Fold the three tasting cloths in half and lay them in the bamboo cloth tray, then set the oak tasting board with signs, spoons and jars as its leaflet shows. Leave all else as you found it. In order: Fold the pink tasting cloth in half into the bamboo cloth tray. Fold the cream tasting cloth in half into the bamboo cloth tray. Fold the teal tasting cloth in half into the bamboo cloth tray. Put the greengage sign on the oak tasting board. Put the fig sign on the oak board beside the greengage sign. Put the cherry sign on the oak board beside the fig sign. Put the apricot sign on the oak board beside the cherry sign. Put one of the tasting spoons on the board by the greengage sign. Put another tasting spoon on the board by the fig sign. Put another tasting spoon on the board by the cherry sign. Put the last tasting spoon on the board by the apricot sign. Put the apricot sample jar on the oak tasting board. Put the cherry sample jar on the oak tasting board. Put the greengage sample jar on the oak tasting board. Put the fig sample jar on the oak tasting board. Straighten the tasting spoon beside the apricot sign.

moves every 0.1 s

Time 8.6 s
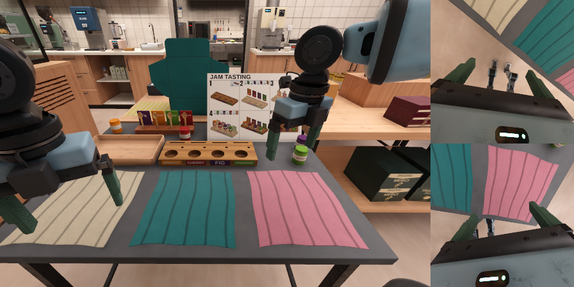C532 R546561336501600499592500540110e606498290 L444561295500600501592499540110e390520241 E476532

hold
E510509
E535530
E569559
E599585
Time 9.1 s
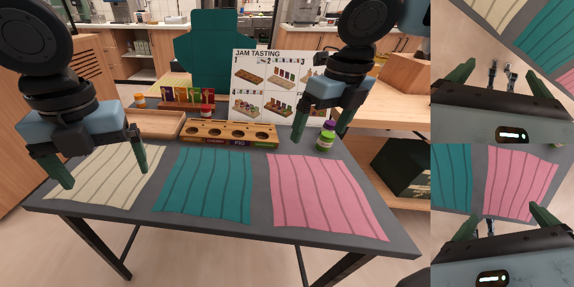C541 R564558328501600499597500524110e616494272 L457558305500600501597499524110e394517261 E486541

E615599
E612596
E590577
E555547
hold
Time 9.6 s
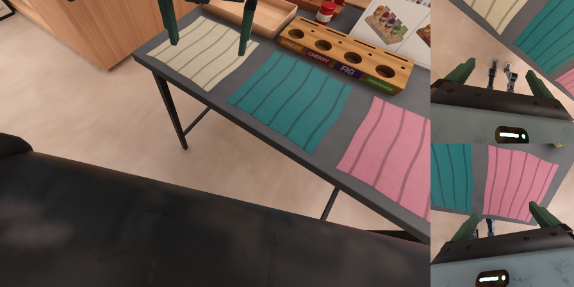C565 R603550292500600499597500475110e623486219 L498550322501600501597499475110e422509313 E514565

hold
hold
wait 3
B501500499
B506498490
B514494475
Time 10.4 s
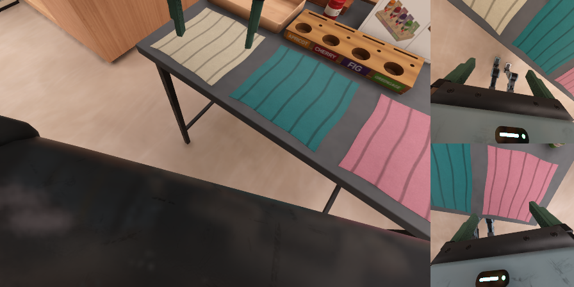C566 R604549291500600499596499473110e623486217 L499550323501600501596499473110e424509315 E515566

B523489459
B530485446
B535482436
B538481431
B538481431
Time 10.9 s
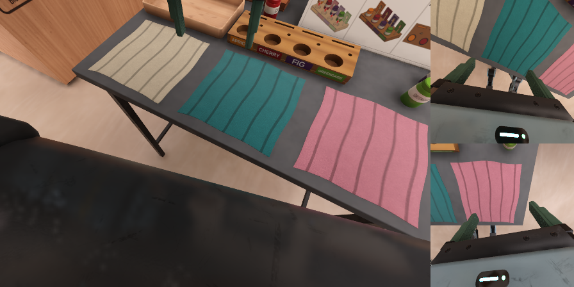C566 R604549291500600499596500473110e623486217 L499550323501600501596499473110e424508314 E515566

B536482435
B532484443
B525488454
B517492469
B507496486
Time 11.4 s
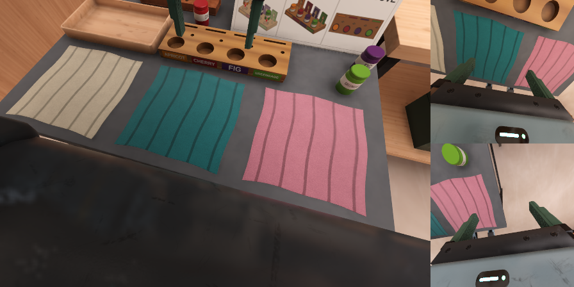C566 R604550291500600499596500474110e622486217 L499550323500600500596500474110e423508314 E515566

hold
hold
hold
hold
hold
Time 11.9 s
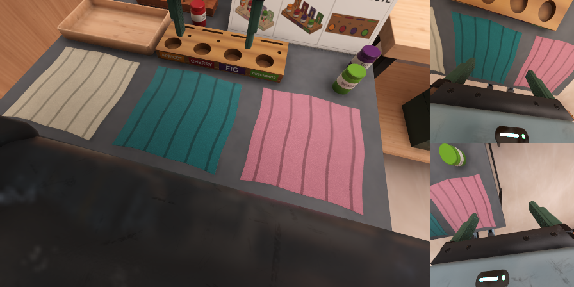C566 R604549291500600499596500473110e623486217 L499550323501600501596499474110e424508314 E515566

hold
hold
E494496
E473479
E442455
E416434
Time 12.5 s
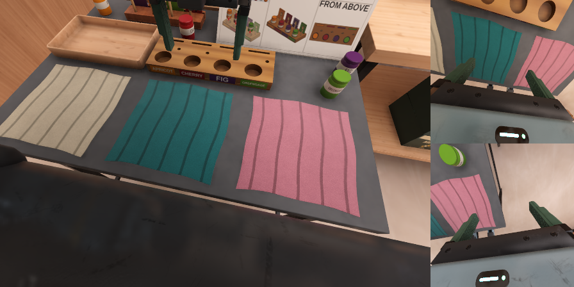C562 R598551299500600499598500483110e624487227 L491551321501600501599499483110e416510305 E510562

E407428
E421439
E450462
hold
hold
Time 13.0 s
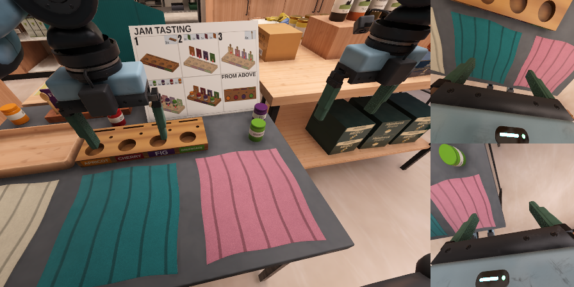C545 R568556326501600499598500519110e617492268 L460556308500600501598499519110e396515266 E488545

hold
hold
hold
hold
R497505498500493500495 L506505499500507500495
R494510495500485500490 L512510499500515500490
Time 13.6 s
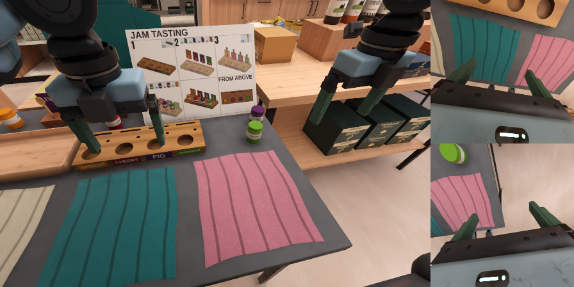C545 R566558326501600499596500527104e617493269 L461558307500600501599499513100e396516266 E488545

R493512495500483500500 L514512499500518500500
R492511495500483500495 L514511499500517500495
R492511494500483500500 L514511498500517500500
R492511494500482500495 L514512498500517500495
R493512495500482500500 L514512499500517500500
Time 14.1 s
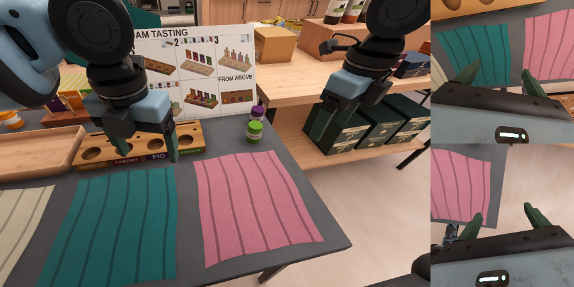C545 R562564323501600499582500557090e618495271 L469564306500600501598500480090e401520270 E488545

R493512495500483500495 L514511499500517500495e509503506
R492511495500483501500 L514511498500517500500
R492511494500483500495 L514511498500517500495
R492512494500483500500 L514512499500517500500
R492512495501483500495 L514511499500517500495
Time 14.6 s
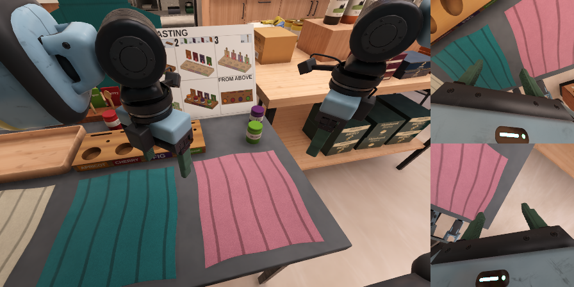C545 R558570320501600500559500580075e617498274 L476570305500600501587500450075e406523273 E488545

R493511495501483500500 L513511499500517500500
R493511495500483500495 L514511498500517500495
R492511495500483500500 L514512498500517500500
R492511495500482500495 L514511499500518500495
R493512494500483501500 L513511499500518500500
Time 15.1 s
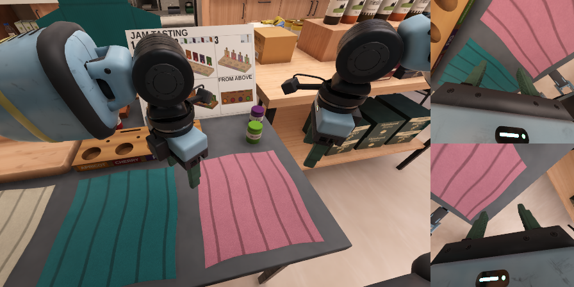C545 R554577317501600500530500595065e616500277 L484576305500600501566500425065e411528277 E488545

R493512494500483501495 L514511498499517500495e511506505
R492511494500483500500 L514511498500517500500e510503504
R492511495500483500495 L514511498500517499495
R492511495500483500500 L513511499500517500500
R493512495500483500495 L514512499500517500495
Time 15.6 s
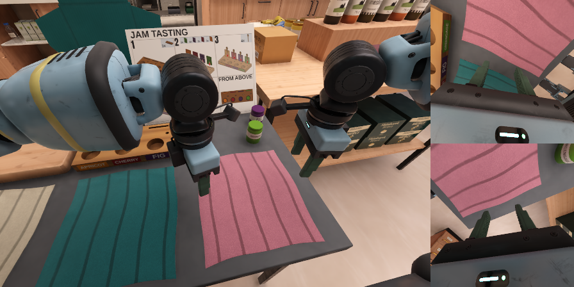C545 R550582314500600500498500600050e614502280 L491582304500600500538500408050e418530279 E488545

R493511495500483500500 L514512499500517500500
R493511495500484500500 L513511498500516500500
R495506497500490500500 L508506499500510500500
R498502499 L503502500
hold
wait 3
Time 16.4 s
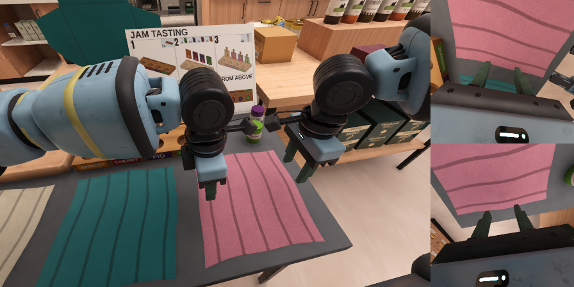C545 R547586313500600500480500598050e612503282 L496586303500600500520500402050e422533281 E488545

hold
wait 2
R500510497 L500510497
R499521494 L500521495
R499526493 L500526495
R499524494 L501524495e499510500
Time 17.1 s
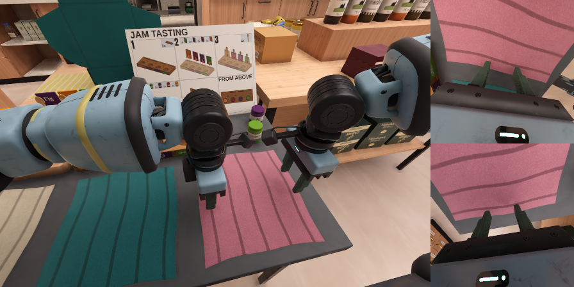C545 R547594310500600500480500598050e612505284 L496594301500600500520500402050e422537281 E488545

R499517496 L501517497e500506500
R500511498 L500511499e500504500
R500508500 L500508500
R500507500 L500506500
R500504500 L500505500
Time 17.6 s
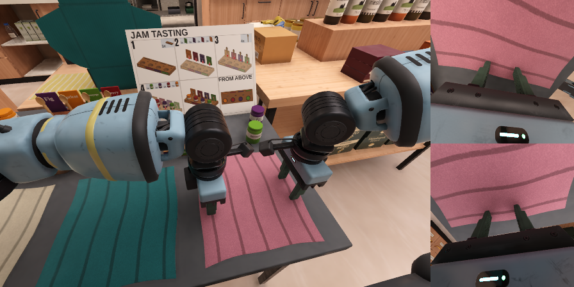C545 R547600310500600500480500598050e610508287 L496599301500600501521501402050e422540281 E488545

hold
hold
R500502501 L500503500
R500503501 L500502500
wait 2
R500503501501499501494 L500502500500500500494
hold
R500503501501500500500
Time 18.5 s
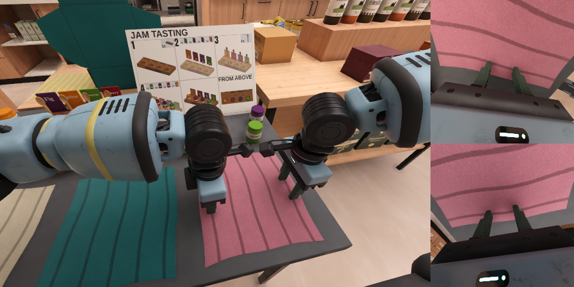C545 R547600310500600500479500598045e610508287 L496599301500600501520501402045e422540281 E488545

R500503502
R500503502500500500493 L500502500499500500493
hold
hold
hold
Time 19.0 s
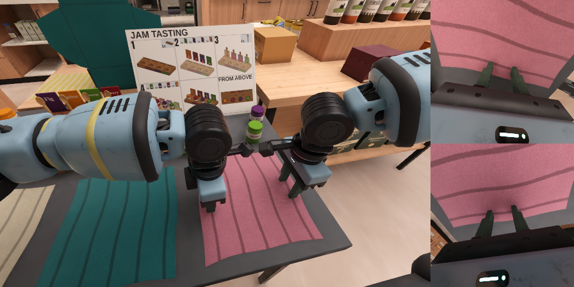C545 R547600309501600499479501598039e610508287 L496599301500600500521500402038e422540281 E488545

R500503502501500501493 L500502500500500500494
hold
hold
L500502500499500500497
R500503501501500500493 L500502500499500500493
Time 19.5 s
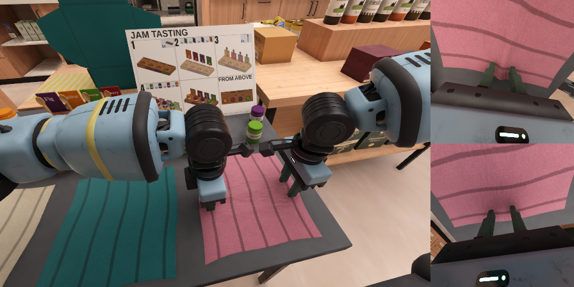C545 R547600310500600500479500598028e610508287 L496599301500600500521500402027e422540281 E488545

hold
R500503502
hold
R500503502500500500493 L500502500500500500493
hold
hold
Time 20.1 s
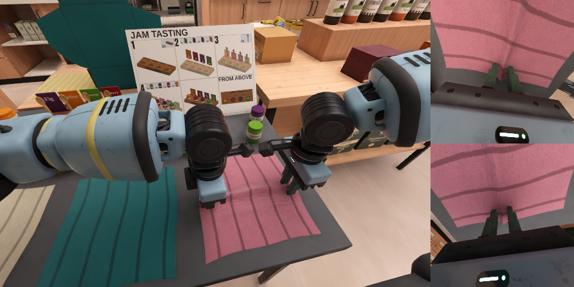C545 R547600310500600499479501598021e610508287 L496599301500600501521501402021e422540281 E488545

hold
R500503501501500501493 L500502500499500500493
hold
R501503500500500500500
hold
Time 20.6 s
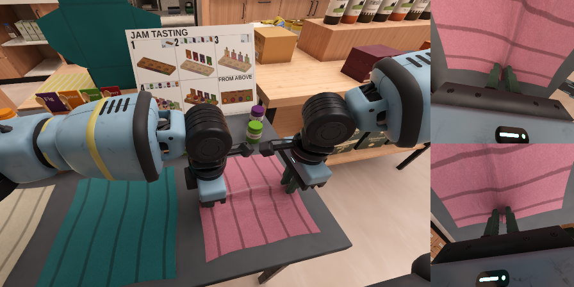C545 R547600310500600500479500598015e610508287 L496599301500600500521500402014e422540281 E488545

R501503501500500500492 L500502500500500500493
R501503501500500500492 L500502500500500500493
R501503500
L499502499499500500495
hold
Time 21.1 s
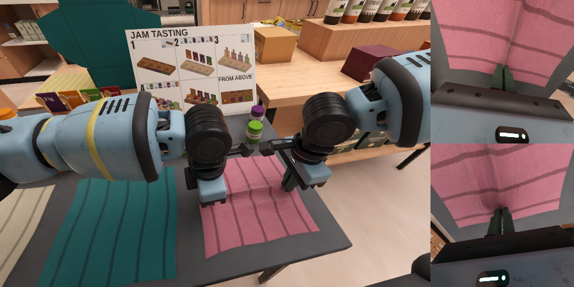C545 R547600310499600500480500598006e610508287 L496599301500600500521500402003e422540281 E488545

hold
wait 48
R501499500 L499497500
R501494500 L499493500
R501490500500500499495 L500490500
R500488501 L500488500
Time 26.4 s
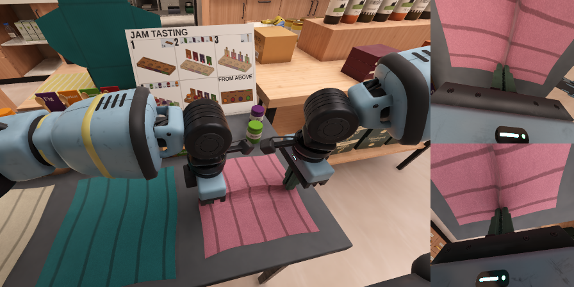C545 R547598310500600500480500598003e611507286 L496596301500600500521500402003e422539281 E488545

R500483501 L500483500
R500478500 L500478500
R500475500e506495492 L500475500
R500475500 L500475500
R500476500 L500476500e502485499
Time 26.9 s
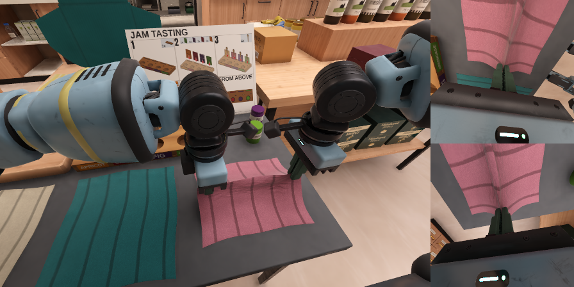C545 R547586310500600500480500598002e613503282 L496585301500600500521500402003e421533280 E488545

R500475501 L500475500e500483498
R500475501 L500475500
R500476500 L500475500
R500476500 L501475500
R500475500 L500476501
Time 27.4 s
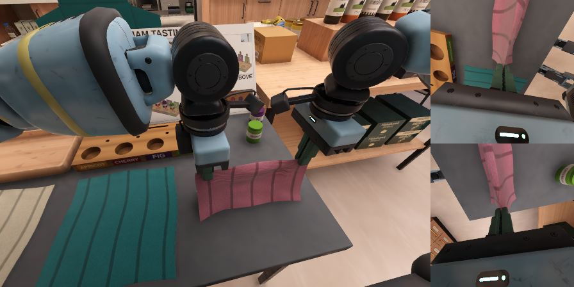C545 R547572310500600500480500598002e614499278 L496571301500600500521500402003e422525280 E488545

R500475501 L500476501
R500476500 L500475500
R500476500 L500475500
R500477500 L500477500
R500486500 L500486500e502491498
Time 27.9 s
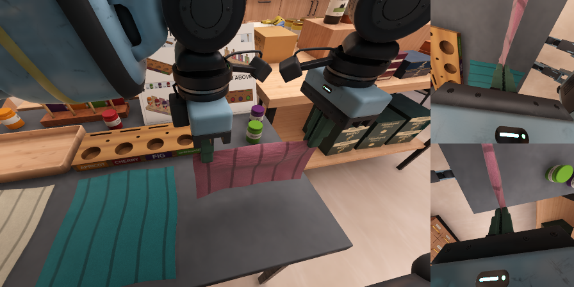C545 R547559310500600500480500598002e614495274 L496558301500600500521500402003e424519278 E488545

R500495501 Le499494498
hold
hold
hold
hold
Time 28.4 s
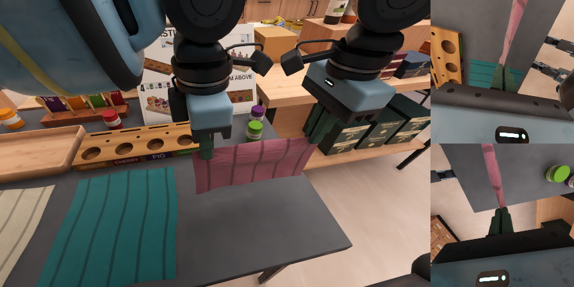C545 R547558311500600500480500598002e614495274 L496557301500600500521500402003e424517278 E488545

hold
hold
hold
hold
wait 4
B500503501
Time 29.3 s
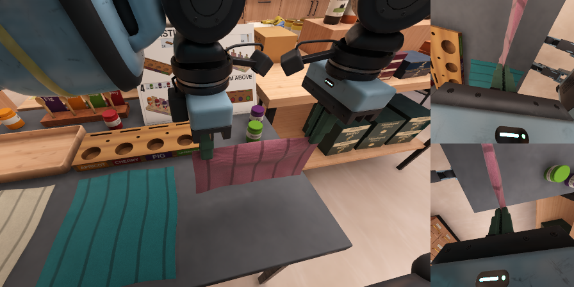C545 R547558311500600500480500598002e614495274 L496557301500600500521500402003e424517278 E488545

B501506501
B501510501
B502514502
B503518503
B503521503
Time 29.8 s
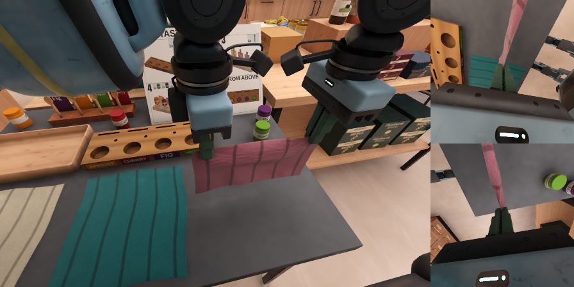C545 R547558311500600500480500598002e614495274 L496557301500600500521500402003e424518278 E488545

R499500500 B503524504
B504527504
B504529504
B504532505
B505534506
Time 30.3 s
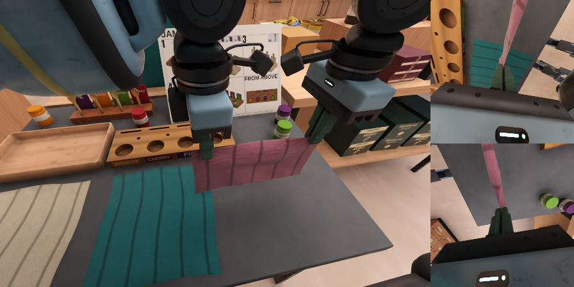C545 R547558310500600500480500598002e614495274 L496557301500600500521500402003e424517278 E488545

B505535506
B505537505
B505538505
B506539506
B506539506
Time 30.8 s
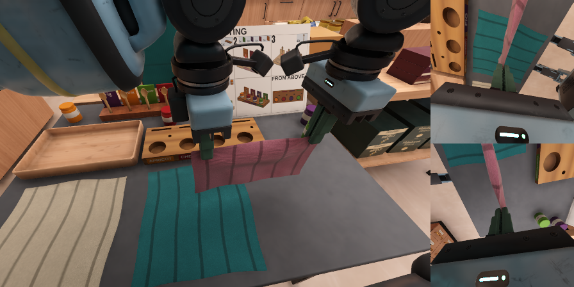C545 R547558311500600500480500598002e614495274 L496557301500600500521500402003e424518278 E488545

L500500500 B505538506
B505538506
B505537506
B505536505
B505534505
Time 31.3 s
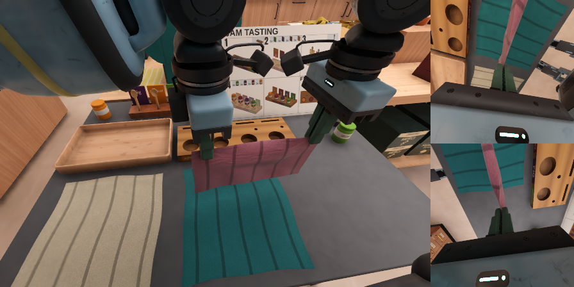C545 R547558310500600500480500598002e614495274 L496557301500600500521500402003e424517278 E488545

B505532505
B504529505
B504527504
B503524504
B503521503
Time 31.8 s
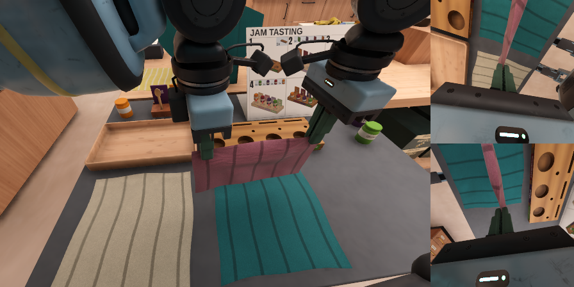C545 R547558310500600500480500598002e614495274 L496557301500600500521500402003e424517278 E488545

B503518503
B502514502
B501510501
B501506501
hold
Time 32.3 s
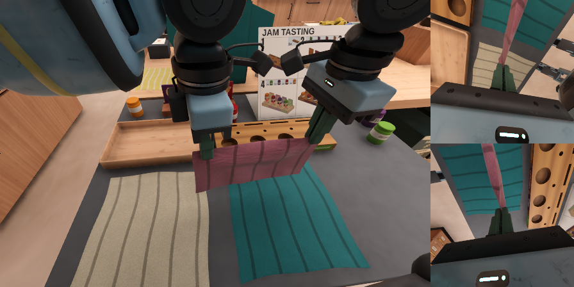C545 R547558310500600500480500598002e614495274 L496557301500600500521500402003e424517278 E488545

hold
hold
hold
hold
hold
hold
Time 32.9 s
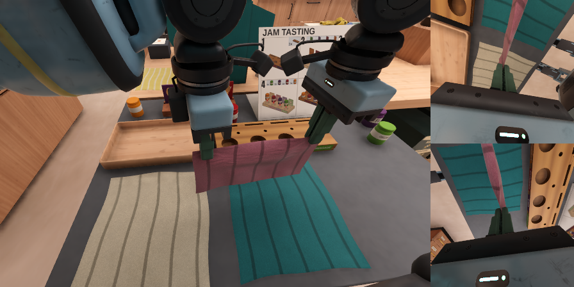C545 R547558310500600500480500598002e614495274 L496557301500600500521500402003e424517278 E488545

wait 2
E502500
E517500
E542500
E567500
E576500
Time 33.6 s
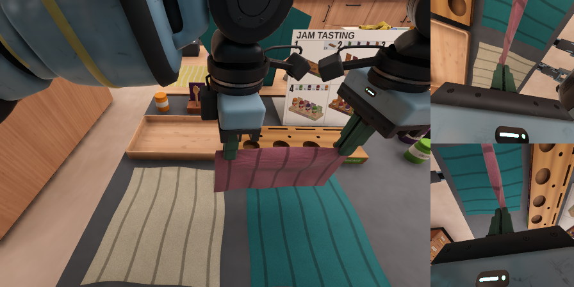C545 R561558300500600500498500600002e621495252 L509557300500600500502500400003e434517291 E498545

E561500
hold
hold
hold
hold
hold
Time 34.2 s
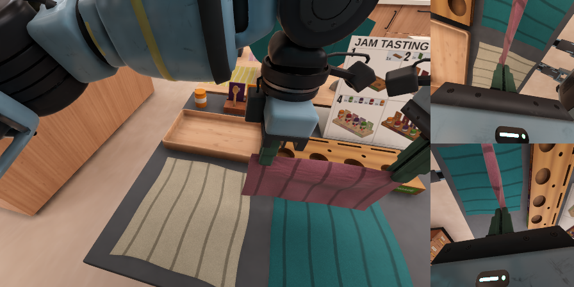C545 R572558289500600500515500599002e623495232 L521557298500600500486500401003e446517301 E508545

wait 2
B498499506
B492498521
B487496537
B485495544
B487496537
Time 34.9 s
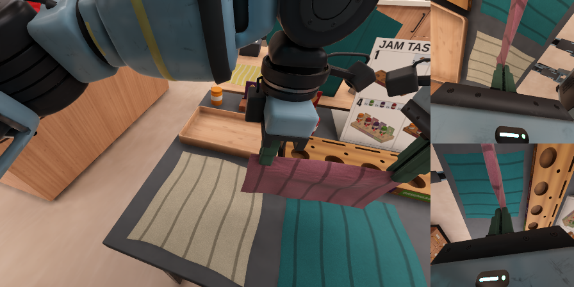C545 R572558289500600500515500599002e623495232 L521557298500600500486500401003e446518301 E508545

B493498520
B500501513
B507504523
B513507541
B516508553
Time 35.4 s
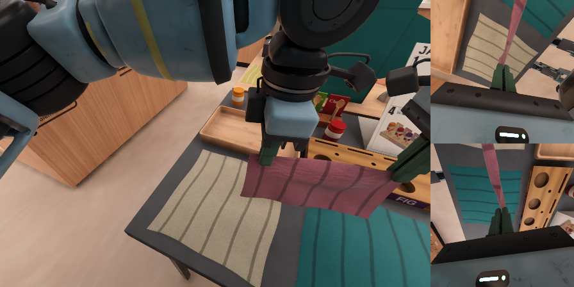C545 R572558289500600500515500599002e623495232 L521557298500600500486500401003e445517301 E508545

B516509555
B513508548
B508505533
hold
hold
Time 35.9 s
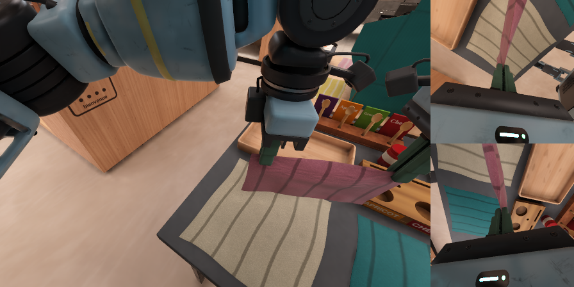C545 R572558289500600500515500599002e623494231 L521557298500600500486500401003e446517301 E508545

hold
hold
hold
hold
hold
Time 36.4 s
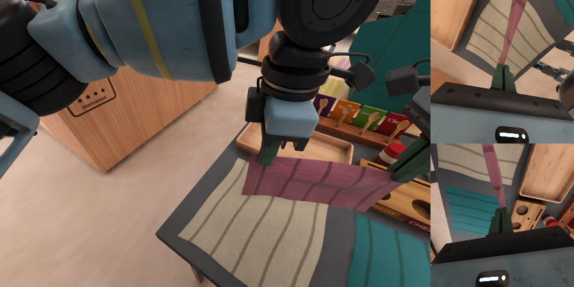C545 R572558289500600500515500599002e623495232 L521557298500600500486500401003e446517301 E508545

hold
hold
hold
hold
hold
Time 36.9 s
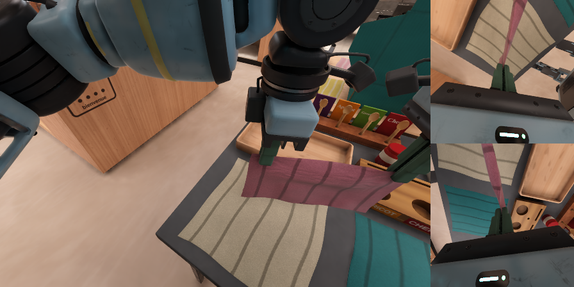C545 R572558289500600500515500599002e623495232 L521557298500600500486500401003e446517301 E508545

hold
hold
hold
hold
hold
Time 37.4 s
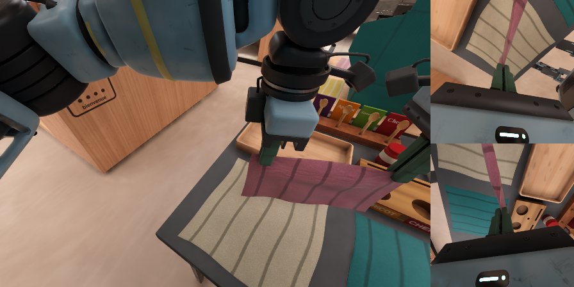C545 R572558289500600500515500599002e623495232 L521557298500600500486500401003e446517301 E508545

hold
hold
hold
hold
hold
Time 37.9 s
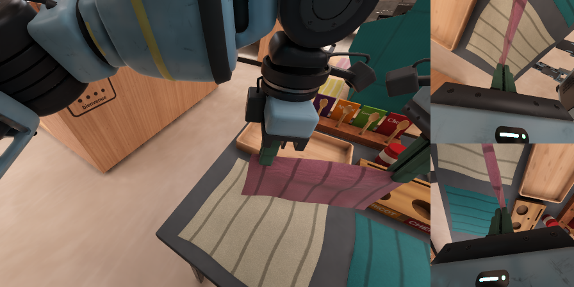C545 R572558289500600500515500599002e623495232 L521557298500600500486500401003e446517301 E508545

hold
R502500505502501499500 L502500507502501499500
R504500510504502499500 L505500514504502499500
R505500514505503498500 L506501518505503498500
R506500515505503498500 L507501521506503498500
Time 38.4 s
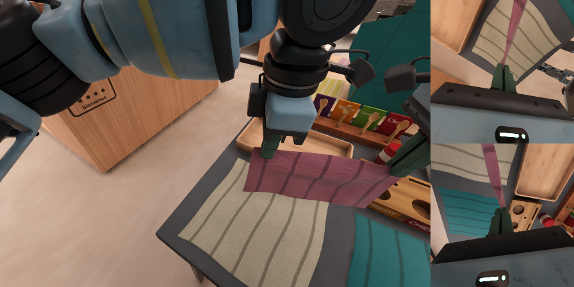C545 R573558293502600505517495598002e622494232 L523557302502600505483505402003e446518301 E508545

R506500517506503498500 L507501524506503498500
R506500518507504498500 L508500525507504497500
R507500520508504497500 L509500527507504497500
R508500521508505497500 L509500528508504497500
R508500522508505497500 L511501530508505497500e505499499
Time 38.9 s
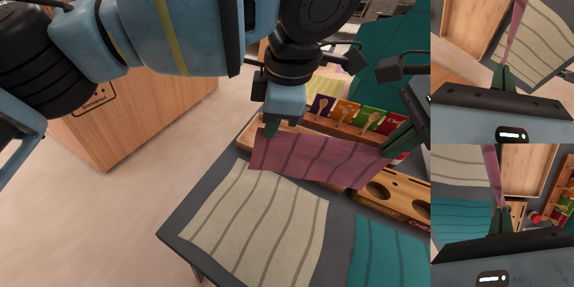C545 R577558303507598517524482595002e621493234 L527557316507598517477518404003e448519301 E508545

R508500522508505497500 L511501531509505497500e504499499
R508500523509505497500 L511500532509505496500e504501500
R508500524509505497500 L511500532509505496500e504502500
R507500524509505497500 L511500533509505497500
R508500524509505497500 L512500533509505497500
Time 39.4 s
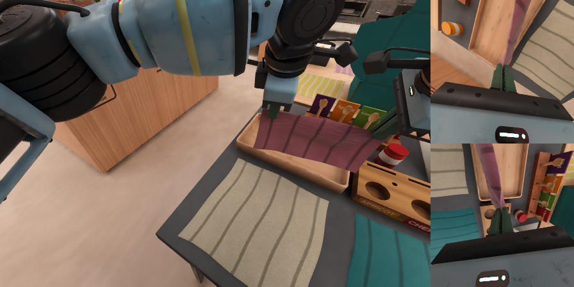C545 R582559315515594531531466589002e618492238 L533557334515594531469534411003e451519301 E508545

R508499524509505497500e498505509 L512500532509506496500
R508500524509505497500e501510511 L511501532509505496500
R508500523509505497500e499509511 L511500532509505496500
R507500523509505497500e499508511 L512500531509505497500
R507500522509505497500e499510512 L511501529509505497500
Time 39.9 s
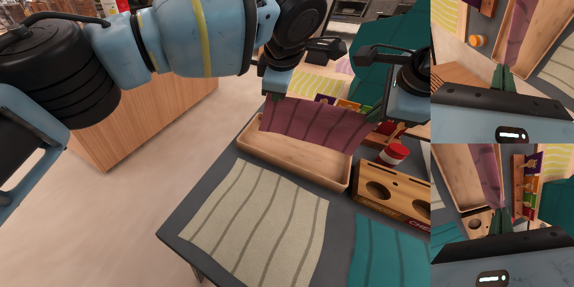C545 R586558328524587544537450579002e617496243 L540557351524587543463550421003e455522300 E508545

R507500522508504497500e498508511 L511500528508505497500
R507500520507504497500e498509511 L510500527508504497500
R506499519507504497500e499510511 L509499526508504497500
R505500517507504498500e498508510 L509500523506504497500
R505500516506503498500e497505508 L508501521506503497500
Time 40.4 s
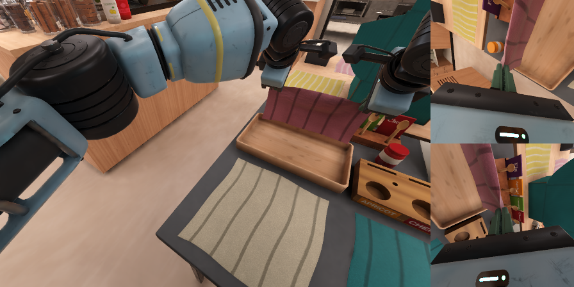C545 R589558339532579553539438568002e616500249 L545557365532579552460562432003e461526299 E508545

R504500514505503498500e497505508 L507500519506503498500
R503500512505503498500e498506507 L506500516505503498500
R502501507 L504500509
hold
R500499500
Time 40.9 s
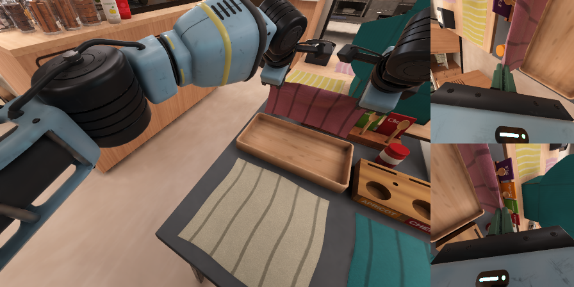C545 R591559344536574556540433563002e615502252 L548557372537574556460567438003e464528298 E508545

hold
hold
hold
hold
hold
